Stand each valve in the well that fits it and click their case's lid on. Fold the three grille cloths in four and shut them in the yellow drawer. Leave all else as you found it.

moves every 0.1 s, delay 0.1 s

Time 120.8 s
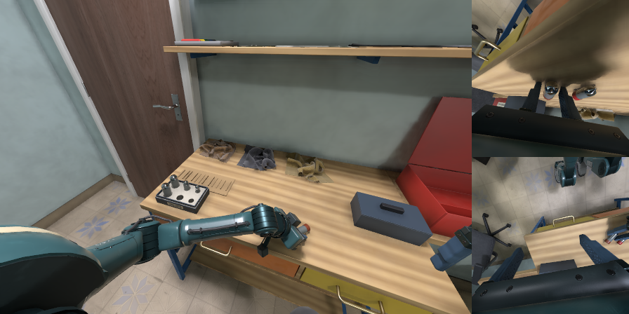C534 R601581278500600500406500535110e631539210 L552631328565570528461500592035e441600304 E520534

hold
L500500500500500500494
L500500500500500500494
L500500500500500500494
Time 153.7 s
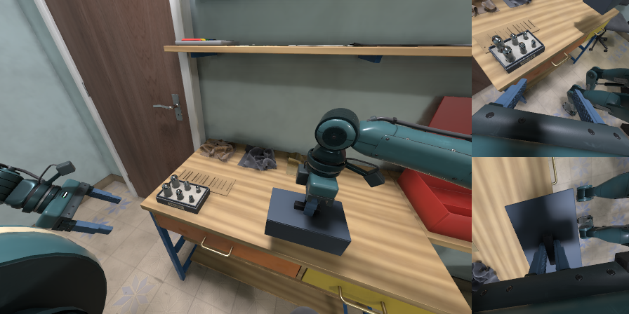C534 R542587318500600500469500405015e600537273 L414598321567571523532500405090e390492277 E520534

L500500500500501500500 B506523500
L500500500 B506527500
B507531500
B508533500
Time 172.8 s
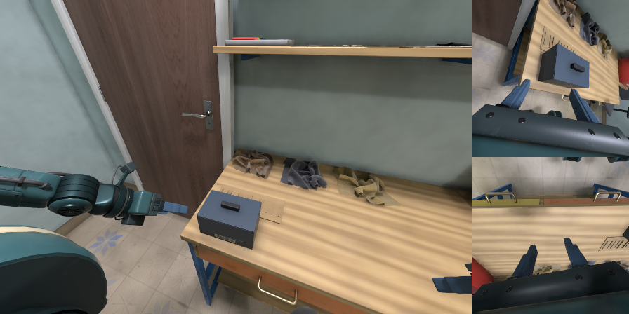C535 R597588277505594533401500514054e630542194 L458596326558572539582450471078e379509270 E520534

R494499509501501499500 L505490520490486495500e499507507
R495500509501502499497 L505489521491485495500e495515505
R494499509 L505489519491484495496
R494500509500501500500 L505491518491484495494
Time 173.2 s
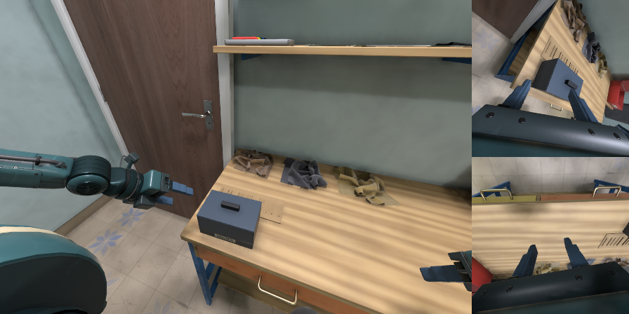C535 R594588281506594534401501516051e631542200 L460592334554573541581441497071e378514273 E520534

R494500509501502500500e501498514 L507493516491484495500
R494500509e500497513 L507494513491484495500
R494499509501501500500e501497513 L508496510492484495500
R494499509 L509497508492484495496
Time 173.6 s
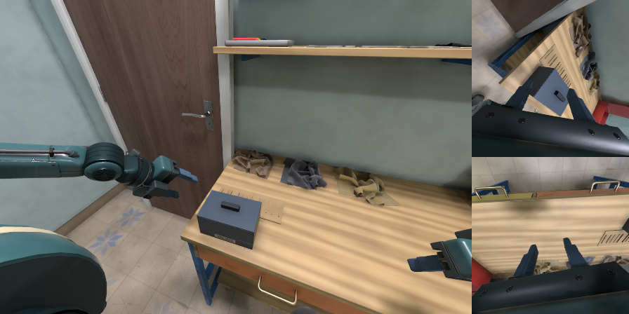C535 R592588285507594535402501518051e632542206 L464590340550575543574437525069e376525278 E520534

R494499509501502500500 L509497507492484495500
R494500509501502500497 L509497506492484495500
R494500509 L509497506492484495500
R494500510500501500500 L509498506492484495496
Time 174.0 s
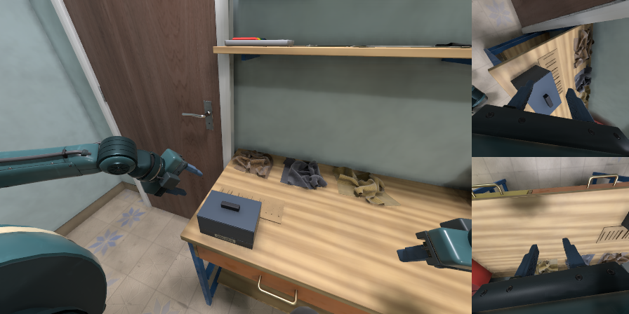C535 R589588289508593535402501520048e632542212 L468588343545577545560437549065e376545284 E520534

R494499510501502500500 L508498506492484495500
R494499509 L509498506492484495500
R494500508501501500500 L509498506491483495500
R494500509501501500500 L509498506491483495496
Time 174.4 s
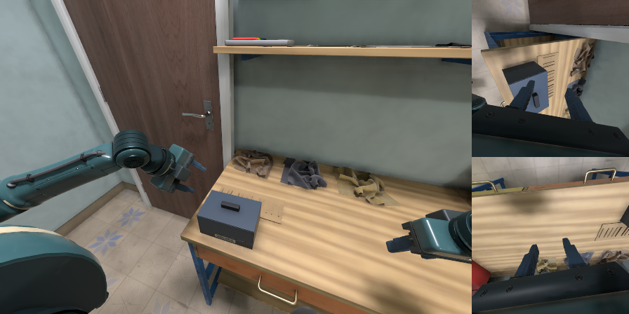C535 R586588293508593536402500522048e631542218 L471587345540580545541441570061e384565291 E520534

R494500509500502500500 L509497505492484495500
R494499509 L509497505492484495500
R494499510501501500500 L509498505492484495500
R495499510502501499497 L509499504493484495497
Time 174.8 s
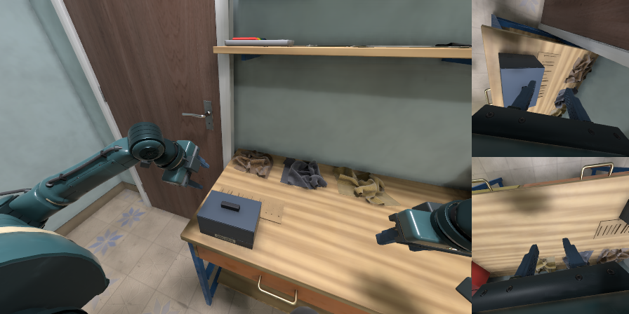C535 R584588298509593536403500524048e631542224 L475586348535583544518448584057e393572299 E520534

R494500509501502500500 L508499503494483495500
R494500508 L508499501494483494500
R494500509501501500500 L508500500494483494500
R494499509501501499500 L508500500495483494497
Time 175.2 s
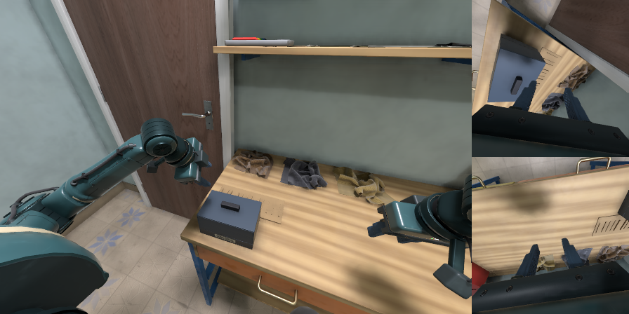C535 R581587302510592537403500526045e630542229 L479586348530584544491456589054e400576304 E520534

R494499509501502500500 L508500500495483494500
R494499509 L508500500495483494500
R494500509501501500500 L508500500495483494500
R494500509501501499497 L508501499495483494497e511498509
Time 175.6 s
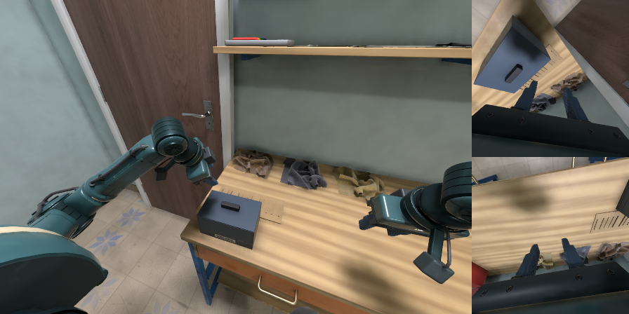C535 R579587306511592538404500528045e628542235 L482586348526585545464465587051e407580307 E520534

R494500509500502500500 L508500499495483494500e508493510
R494499509500502500500 L508500499495483494500e506490510
R494499509501501500500 L508500499494483494500e505488510
R495500509501501500500 L508500499494483494496e507489510
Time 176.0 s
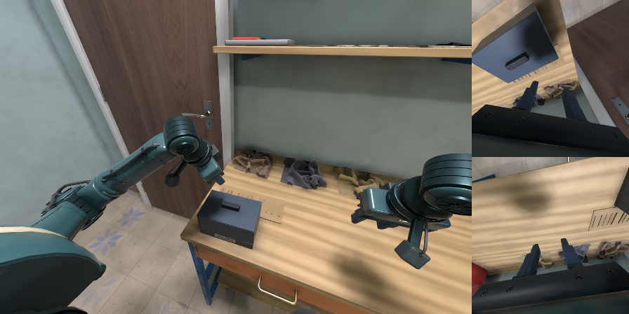C535 R576587310513591538405500530042e626541240 L486586348522587545440476576048e410576311 E520534

R494500509501501500500 L508500499495483494500e507491509
R494500509501502500500 L508501499495483494500e506489509
R494499509 L508501499495483494500e505487509
R494499509501501500500 L508500499495483494497e507490508
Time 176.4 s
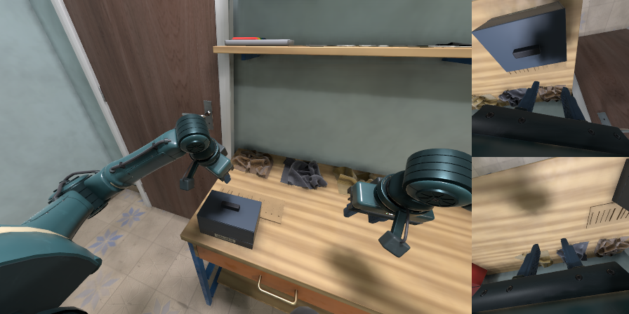C535 R574587313513591539405500533042e624541245 L489586348518588543421487560044e413571315 E520534

R494499509501501499500 L508500499495484494500e509493507
R495500509 L507500499495485495500e508493507
R495500507500501500500 L506500499496487495500e505491506
R496500505e497496506 L506500499497490496500e503490505
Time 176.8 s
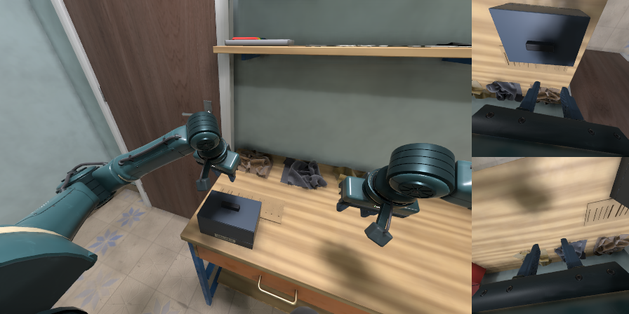C535 R571587317515591539406500534042e622541249 L493586347515590541409497541041e416568318 E520534

R498499503501501500500 L503500500498494498500e502494503
R499500502 L501500500499497499500
hold
hold
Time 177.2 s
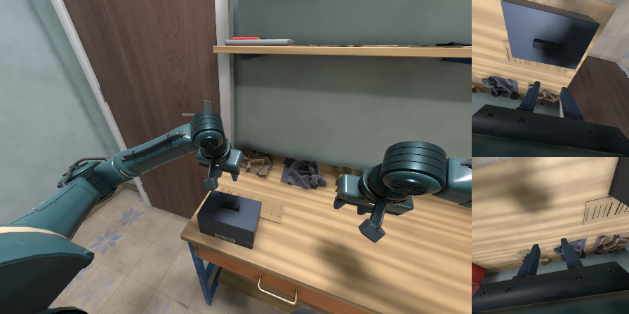C535 R571587318515590540406500535042e621540250 L493586347515591540406500535041e417566319 E520534

R500500500
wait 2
B500499500
B501496500
B502491500
R501500500 L501500500 B502487500
B502484500
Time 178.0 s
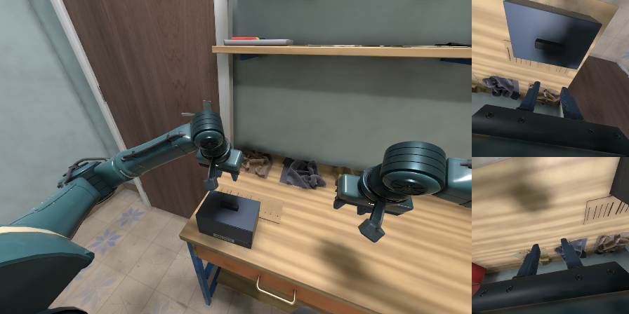C534 R573587316515590540406500535042e624541248 L495587345515591540406500535041e419567317 E520534

B503481500
B504478500
L501500500 B504475500
B504473500
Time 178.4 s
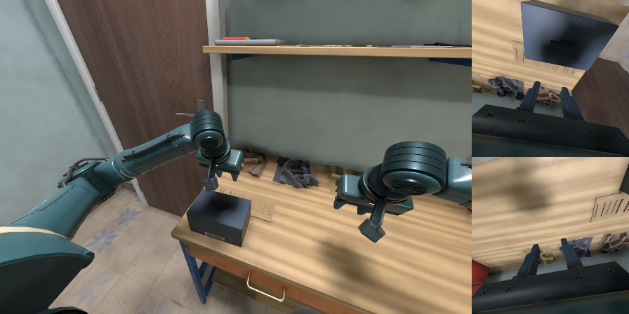C534 R574584320515590540406500534042e627538252 L497584348514591540406500534041e422564319 E520534

B505471500
B505468500
B506466500
B506464500
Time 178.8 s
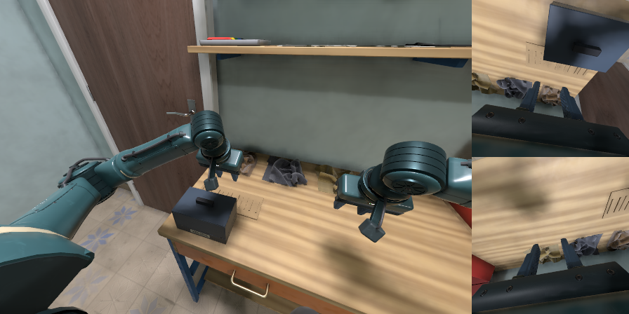C535 R579589318515590540406500535042e632543249 L502589346515591540406500535041e427568318 E520534

B506463500
B506462500
B506461500
B506461500
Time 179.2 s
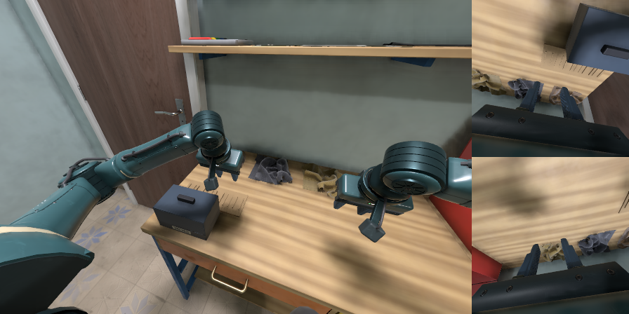C534 R576588317515590540406500534042e629542249 L499588346515591540406500535041e424568317 E520534

B506461500
B507462500
B507462500
B506463500
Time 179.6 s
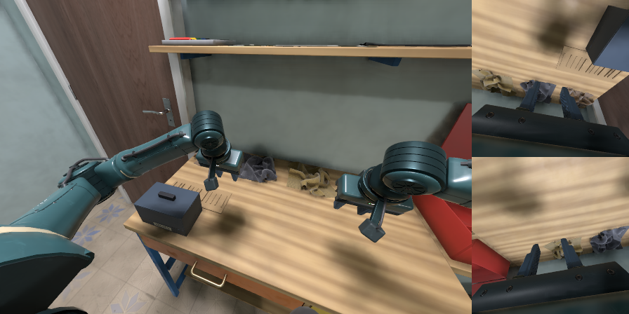C535 R576586318515590540406500534042e630540250 L499586347514591540406500534041e424566318 E520534

B505464500
B505466500
B505468500
B505470500
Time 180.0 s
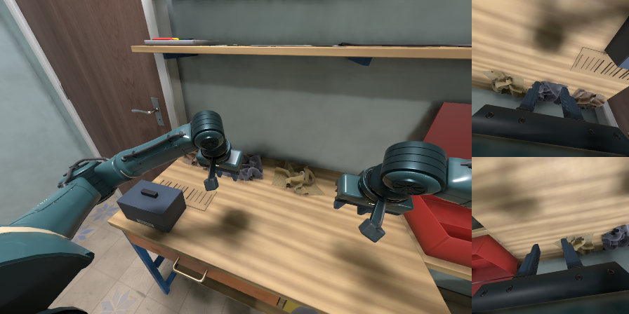C535 R580586315515590540406500534042e633540248 L503586344514591540406500534041e428566315 E520534

B505473500
B504475500
B504478500
B503481500
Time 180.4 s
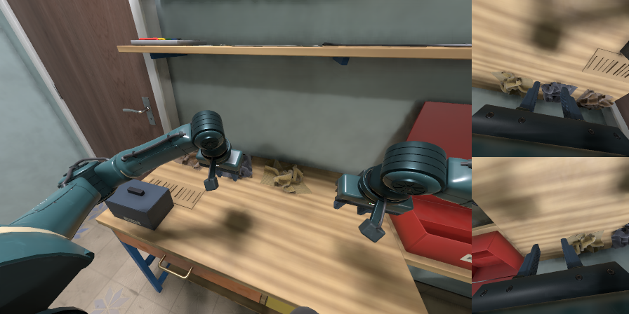C534 R570587321515590540406500534042e623541253 L493587349514591540406500534041e417567321 E520534

B502485500
B502488500
B502492500
B501495500
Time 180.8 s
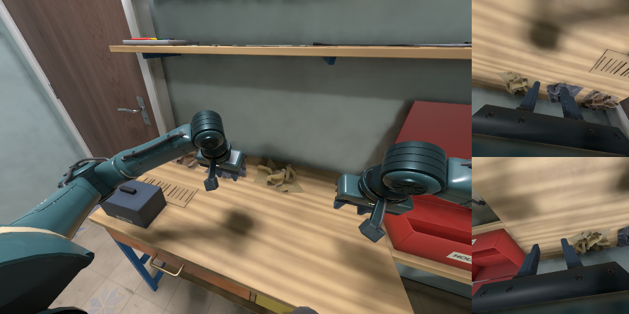C535 R571588319514590540406500534042e623541251 L494587347514591540406500534041e418567318 E520534

hold
hold
hold
hold
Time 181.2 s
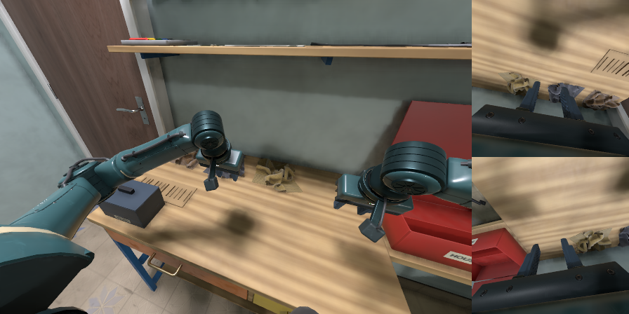C535 R568588320515590540406500535042e619542252 L491588348515591540406500535041e414568321 E520534

hold
E496503
E476517
E449536
E427551
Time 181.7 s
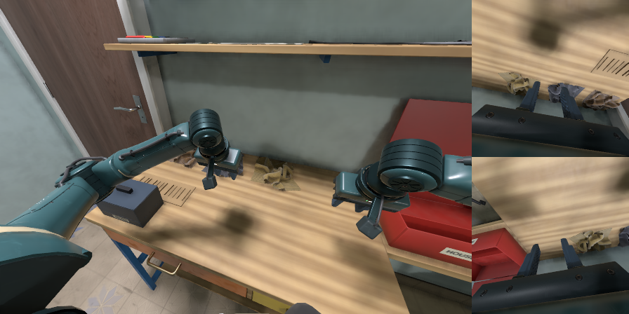C535 R568588320514590540406500534042e619542253 L490588348514591540406500534041e414568320 E517536

E426552
E447538
hold
hold
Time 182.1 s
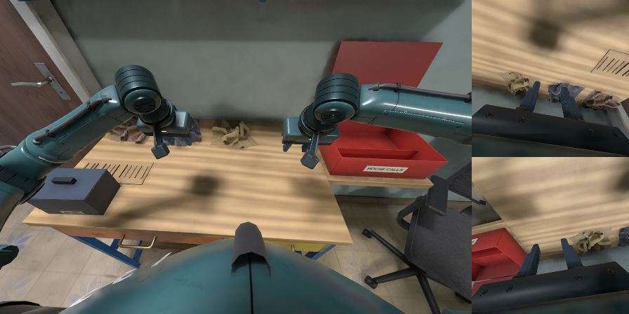C547 R542585340503590543400500506042e610539290 L460585345502591542400500506041e394565296 E501548

hold
hold
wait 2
R499501502 L501501502
R498503505500499500497 L502503505
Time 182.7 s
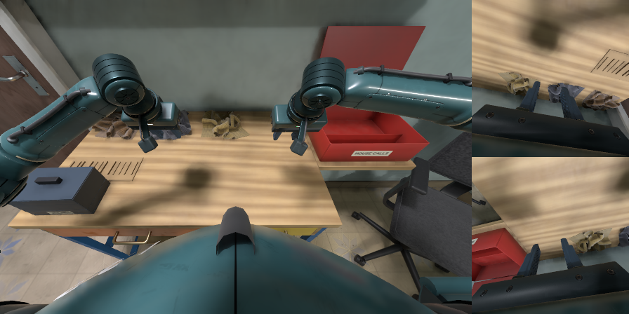C550 R537586343500590543400500500042e608540297 L455586342500591542400500500041e393566289 E500549

R494507511500497500500 L503507511
R491511517500495500500 L505511517500500500497
R487515525500493500500 L508516525
R484519530500492500500 L510519530
